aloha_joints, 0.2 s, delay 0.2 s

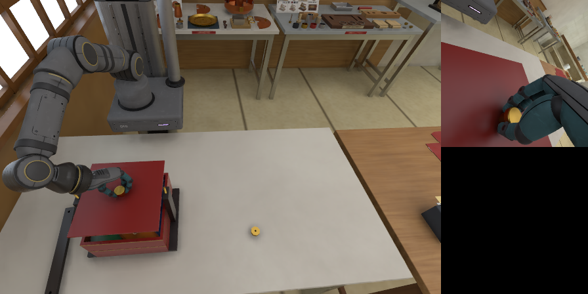R joints 15 49 13 61 24 92 -134, 521 32 205, 7 10 -99, -56 83 4, 14, tips 13 24 104, 20 49 105, 6 51 106. Torso joints 592. Base. Camera 837 256 754, -63 9 -77, 10 99 4
[0.256, 0.853, 0.229, 1.073, 0.417, 1.603, -2.345, 0.17, 0.013, 0.024, 0.104, 0.020, 0.049, 0.105, 0.006, 0.051, 0.106, 0.592, 0.000, 0.000, 0.000]

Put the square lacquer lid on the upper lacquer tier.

[0.235, 0.902, 0.186, 1.118, 0.437, 1.521, -2.410, 0.00, 0.013, 0.039, 0.100, 0.019, 0.043, 0.103, 0.005, 0.041, 0.101, 0.593, 0.000, 0.000, 0.000]
